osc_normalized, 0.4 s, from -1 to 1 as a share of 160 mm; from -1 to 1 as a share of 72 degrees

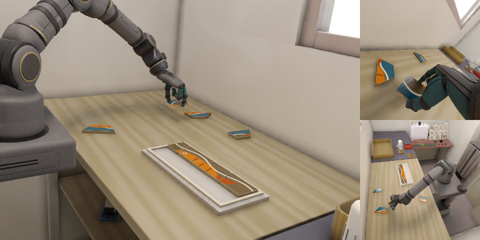R 591 138 71, 22 8 -97, 39 -92 1, 31, tips 12 7 105, 13 64 105, 5 38 53. Base. Camera -73 -901 431, 52 79 -33, 85 -52 8

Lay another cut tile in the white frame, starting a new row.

[-0.288, -0.660, 0.001, -0.029, 0.016, 0.382, 0.61, 0.000, 0.000, 0.000, 0.000, 0.000, 0.000, 0.000, 0.000, 0.000, 0.000, 0.000, 0.000]
